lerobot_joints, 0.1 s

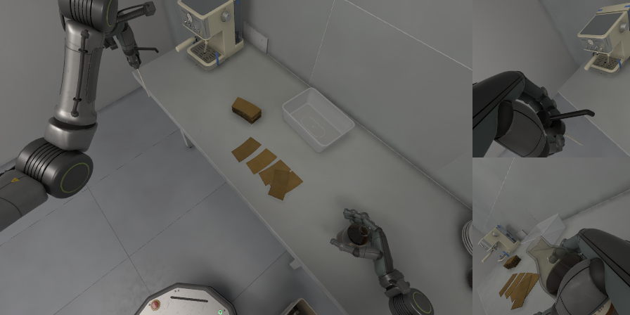R joints -11 44 65 152 -48 -36, 474 -557 83, 44 86 -24, 89 -46 0, 88, tips 18 3 148, 25 108 149, 5 109 149, -15 109 145, -33 111 128. L joints 64 -6 78 -24 -110 37, 793 70 421, 2 1 -100, -88 -47 -2, 24, tips 18 -34 148, 29 -76 149, 7 -76 149, -12 -51 66, -26 -50 61. Torso joints 877. Camera 260 -273 900, 47 7 -88, 9 -100 -3
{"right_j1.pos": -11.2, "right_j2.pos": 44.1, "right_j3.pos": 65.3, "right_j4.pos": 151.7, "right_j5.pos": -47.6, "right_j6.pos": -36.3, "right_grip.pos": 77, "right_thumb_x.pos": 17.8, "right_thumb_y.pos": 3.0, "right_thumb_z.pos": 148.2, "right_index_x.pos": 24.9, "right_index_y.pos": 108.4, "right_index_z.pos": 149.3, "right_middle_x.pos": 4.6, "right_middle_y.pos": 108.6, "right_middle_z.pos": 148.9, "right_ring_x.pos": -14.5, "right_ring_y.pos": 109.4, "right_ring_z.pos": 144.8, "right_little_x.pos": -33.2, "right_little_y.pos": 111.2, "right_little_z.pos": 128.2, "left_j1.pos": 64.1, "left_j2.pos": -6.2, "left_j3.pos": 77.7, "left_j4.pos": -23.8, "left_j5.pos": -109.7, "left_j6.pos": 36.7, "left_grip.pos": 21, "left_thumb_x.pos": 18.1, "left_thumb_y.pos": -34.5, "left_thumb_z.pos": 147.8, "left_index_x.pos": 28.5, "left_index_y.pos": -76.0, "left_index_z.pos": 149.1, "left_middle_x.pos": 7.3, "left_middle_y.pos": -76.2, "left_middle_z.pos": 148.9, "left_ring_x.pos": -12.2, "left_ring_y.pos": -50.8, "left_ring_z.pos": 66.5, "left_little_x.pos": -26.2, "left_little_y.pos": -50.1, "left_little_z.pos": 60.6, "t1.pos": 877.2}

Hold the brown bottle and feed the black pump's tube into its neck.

{"right_j1.pos": -11.2, "right_j2.pos": 44.1, "right_j3.pos": 65.2, "right_j4.pos": 151.7, "right_j5.pos": -47.6, "right_j6.pos": -36.3, "right_grip.pos": 69, "right_thumb_x.pos": 17.8, "right_thumb_y.pos": 6.9, "right_thumb_z.pos": 148.2, "right_index_x.pos": 24.9, "right_index_y.pos": 103.5, "right_index_z.pos": 149.3, "right_middle_x.pos": 4.6, "right_middle_y.pos": 104.2, "right_middle_z.pos": 148.9, "right_ring_x.pos": -14.5, "right_ring_y.pos": 104.5, "right_ring_z.pos": 144.8, "right_little_x.pos": -33.2, "right_little_y.pos": 107.8, "right_little_z.pos": 129.6, "left_j1.pos": 64.1, "left_j2.pos": -6.2, "left_j3.pos": 77.7, "left_j4.pos": -23.8, "left_j5.pos": -109.7, "left_j6.pos": 36.7, "left_grip.pos": 7, "left_thumb_x.pos": 20.3, "left_thumb_y.pos": -52.1, "left_thumb_z.pos": 142.8, "left_index_x.pos": 26.9, "left_index_y.pos": -66.0, "left_index_z.pos": 146.3, "left_middle_x.pos": 7.0, "left_middle_y.pos": -68.2, "left_middle_z.pos": 146.0, "left_ring_x.pos": -12.1, "left_ring_y.pos": -50.3, "left_ring_z.pos": 66.5, "left_little_x.pos": -25.4, "left_little_y.pos": -49.3, "left_little_z.pos": 60.3, "t1.pos": 877.2}
